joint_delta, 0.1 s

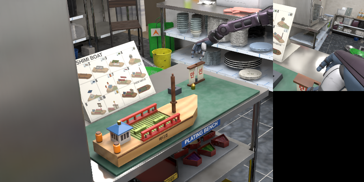R joints 96 63 -115 75 102 -25 38, 611 -348 984, 18 48 -86, 94 -35 0, 26, tips 13 13 105, 13 65 106, 6 37 62, -9 34 55, -18 33 50. Torso joints 694. Base. Camera -49 1428 1673, 46 -78 -42, -88 -48 -7

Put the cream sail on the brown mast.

R481497514478525501464499t500500500i500501500m500500500l500500500
